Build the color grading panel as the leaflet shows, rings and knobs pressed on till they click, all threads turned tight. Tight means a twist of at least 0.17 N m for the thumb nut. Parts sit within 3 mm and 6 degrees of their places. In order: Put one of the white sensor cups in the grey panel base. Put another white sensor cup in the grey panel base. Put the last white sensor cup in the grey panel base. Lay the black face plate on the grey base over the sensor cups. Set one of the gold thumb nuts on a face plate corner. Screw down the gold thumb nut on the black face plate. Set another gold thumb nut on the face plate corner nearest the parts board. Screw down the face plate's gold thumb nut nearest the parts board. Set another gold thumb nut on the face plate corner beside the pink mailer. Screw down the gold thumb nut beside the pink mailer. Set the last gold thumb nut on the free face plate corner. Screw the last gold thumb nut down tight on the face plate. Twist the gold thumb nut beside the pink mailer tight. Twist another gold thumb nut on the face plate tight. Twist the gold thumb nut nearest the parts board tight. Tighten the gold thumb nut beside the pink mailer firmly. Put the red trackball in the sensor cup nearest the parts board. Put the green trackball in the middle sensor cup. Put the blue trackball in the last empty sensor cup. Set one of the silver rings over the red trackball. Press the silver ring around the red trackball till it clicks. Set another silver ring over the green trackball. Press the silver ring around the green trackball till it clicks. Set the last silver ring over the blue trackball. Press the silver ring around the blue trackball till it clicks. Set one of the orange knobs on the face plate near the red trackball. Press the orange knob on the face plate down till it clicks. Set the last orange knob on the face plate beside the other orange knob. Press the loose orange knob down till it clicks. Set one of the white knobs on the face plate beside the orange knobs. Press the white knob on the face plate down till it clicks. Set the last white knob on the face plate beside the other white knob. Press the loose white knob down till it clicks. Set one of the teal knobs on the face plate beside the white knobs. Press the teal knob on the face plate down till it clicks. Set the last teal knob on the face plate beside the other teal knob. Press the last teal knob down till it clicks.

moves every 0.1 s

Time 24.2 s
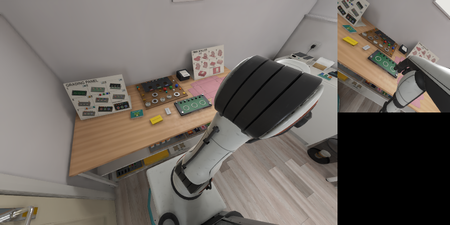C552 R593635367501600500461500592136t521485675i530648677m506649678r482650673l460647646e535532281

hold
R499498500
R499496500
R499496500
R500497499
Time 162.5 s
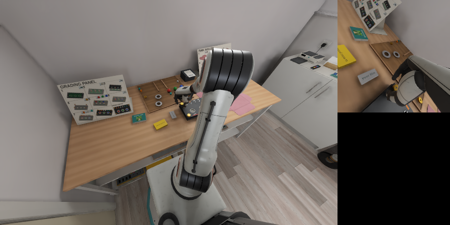C552 R527669404501600500426501567024t521535677i522598678m509562606r486557594l470555584e534540309

R534499509
R522500529
R499501534
R476500518
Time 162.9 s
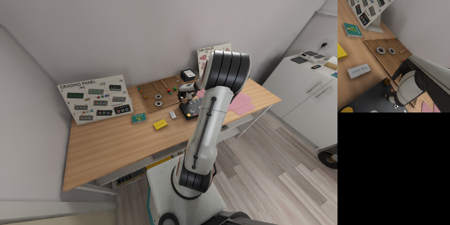C552 R530669414500600499425501567026t524532677i522598678m509562606r486557594l470555584e537543316

R466499491
R477499471
R502499465
R524499481
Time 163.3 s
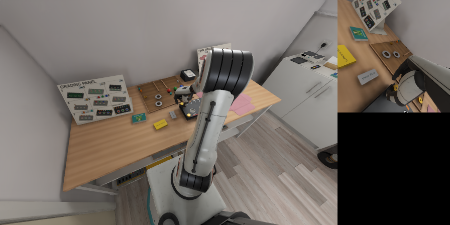C552 R527669404501600500426501567024t521535677i522598678m509562606r486557594l470555584e534540309

R534499509
R522500529
R499501534
R476500518
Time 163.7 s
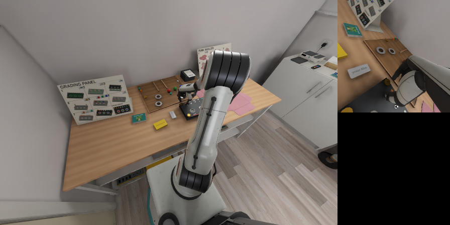C552 R530669414500600499425501567026t524533677i522598678m509562606r486557594l470555584e537543316

R466499491
R478499470
R502499465
R525499482
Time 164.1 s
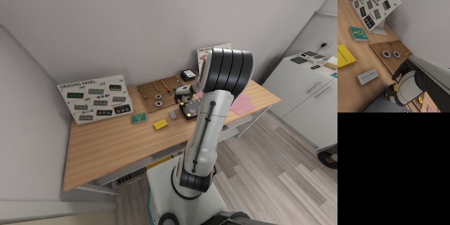C552 R526669404501600500426500567024t521535677i522598678m509562606r486557594l470555584e534540309

R534499509
R522500529
R499501534
R476500518
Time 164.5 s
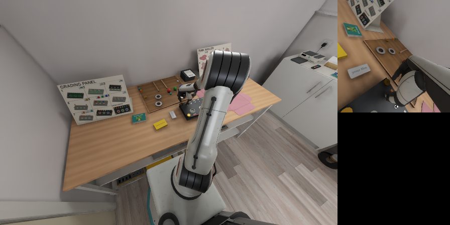C552 R530669414500600499425501567026t524533677i522598678m509562606r486557594l470555584e537543316

R466499491
R477499470
R502499464
R525499481t503504500
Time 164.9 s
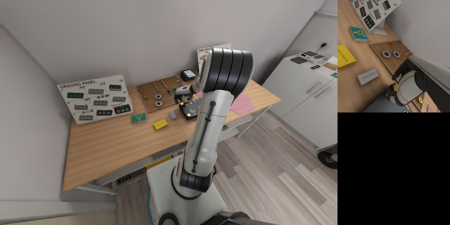C552 R527668404501600500426501567024t521535677i522598678m509562606r486557594l470555584e534540309

R534499509t501501500
R522500522
R499501515
R483501502i499496499
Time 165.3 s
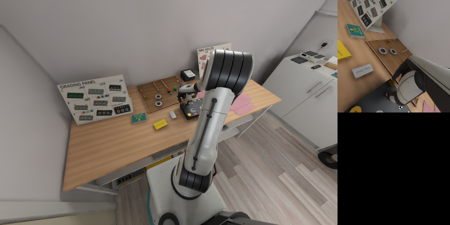C552 R530669409500600499425500566023t522536677i522598678m509562606r486557594l470555584e536542313

R486499497
Ri500499500
Ri500501500
hold
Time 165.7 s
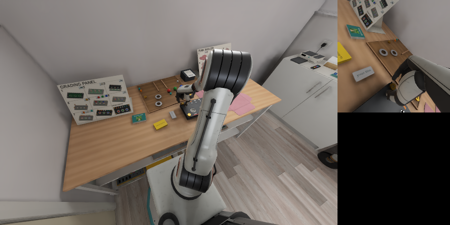C552 R528669409501600500426501567023t522536677i521598678m509562606r486557594l470555584e535541312

R500499493t500499500
R500499480
R506499483
R519499507
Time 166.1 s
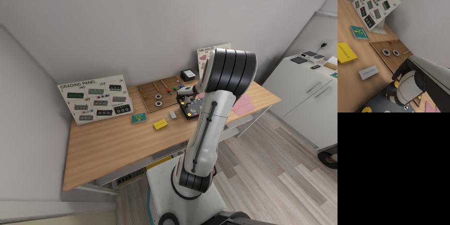C552 R530668405501600501426500567024t522535677i521598678m509562606r486557594l470555584e535540309

R518500528
R497501533i500498500
R476501518i500497500
R466499490
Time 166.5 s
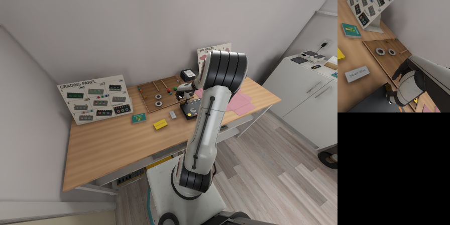C552 R527669414501600499425501567028t518531677i522598678m509562606r486557594l470555584e536544316

R477498470
R500499464t507508500
R524499482t502503500
R534499509t500501500
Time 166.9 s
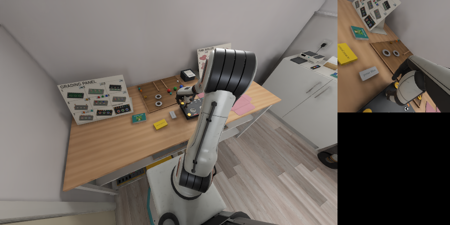C552 R530668405501600501426500567023t522536677i522598678m509562606r486557594l470555584e535539309

R522500529
R497501533
R476500518
R466499489
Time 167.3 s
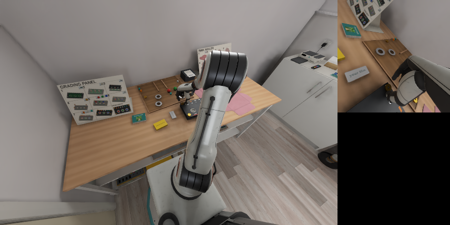C552 R527669414501600499425501567028t517531677i522598678m509562606r486557594l470555584e536544316

R477498476
R501499484t507508499
R518499498
R514499501t500500499
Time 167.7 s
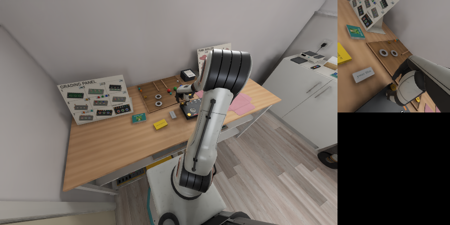C552 R528669409501600500426500567022t522536676i522598678m509562606r486557594l470555584e535541312

R504500500t500499500
hold
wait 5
R500499499
R500497499
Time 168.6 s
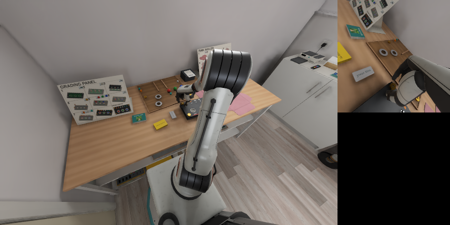C552 R528669409500600500426500567023t521535676i522598678m509562606r486557594l470555584e535541312

R499491499
R493484502
R482477506
R471476510
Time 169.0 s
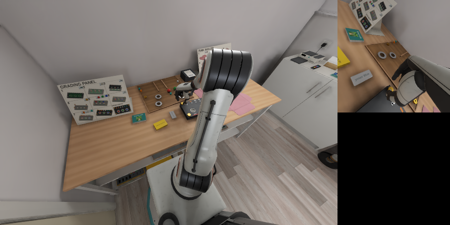C552 R525663411500600500426500567023t521535676i522598678m509562606r486557594l470555584e533540310

R460480515500501500500
R453489517
R450494518500501500500
R451497517
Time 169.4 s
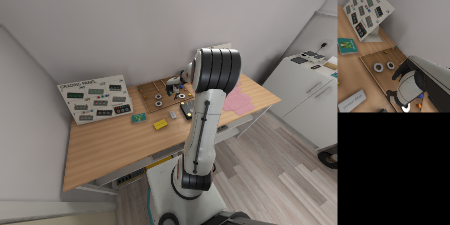C552 R506657418501600499426501568023t521535676i522598678m509562606r486557594l470555584e527540311

R450498518501501501500
R450499518
R450500518502501501500
R450500518
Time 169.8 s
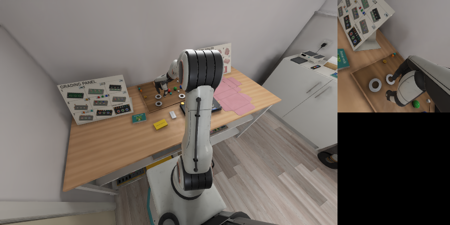C552 R484657426501600499427501569023t521535676i522598678m509562606r486557594l470555584e520544317

R450500518502501501500
R450502518
R451505518501501501500
R454510517501502501500
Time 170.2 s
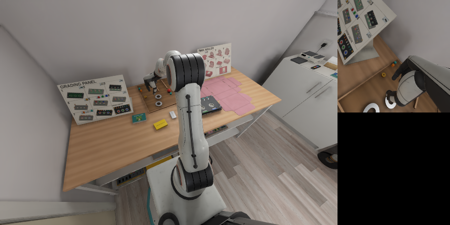C552 R462658434501600499428501569023t521535676i522598678m509562606r486557594l470555584e512549325

R460517514
R471521510502501502500
R486519506
R496512502
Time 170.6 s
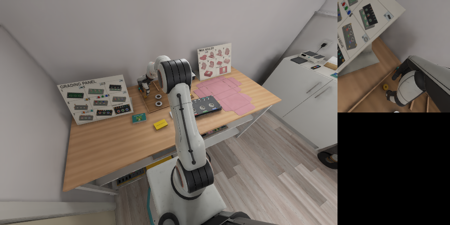C552 R449666439500600500429500571023t521535676i522598678m509562606r486557594l470555584e506556331

R500505500
hold
hold
hold
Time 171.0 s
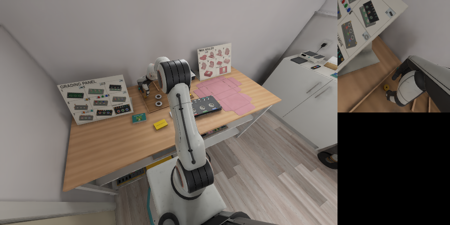C552 R448667439499600501429499571023t521535676i522598678m509562606r486557594l470555584e505557332

hold
R502499500
hold
hold
